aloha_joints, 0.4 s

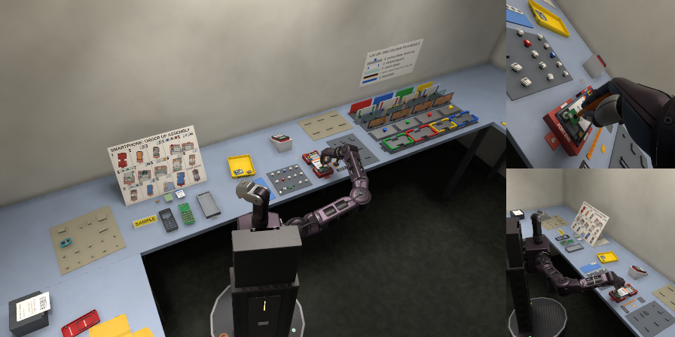R joints 124 75 -115 77 123 -62 -42, 516 -403 902, 15 5 -99, 78 60 14, 0, tips 14 35 103, 21 48 107, 5 45 106, -9 36 47, -18 35 43. Torso joints 460. Base. Camera -822 132 2276, 69 -8 -72, -11 -99 1
[2.168, 1.308, -2.015, 1.351, 2.140, -1.079, -0.731, 0.00, 0.014, 0.035, 0.103, 0.021, 0.048, 0.107, 0.005, 0.045, 0.106, -0.009, 0.036, 0.047, -0.018, 0.035, 0.043, 0.460, 0.000, 0.000, 0.000]

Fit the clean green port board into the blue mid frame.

[2.156, 1.293, -2.036, 1.254, 2.211, -1.110, -0.852, 0.00, 0.013, 0.043, 0.100, 0.019, 0.040, 0.104, 0.005, 0.042, 0.104, -0.008, 0.036, 0.047, -0.018, 0.035, 0.043, 0.460, 0.000, 0.000, 0.000]
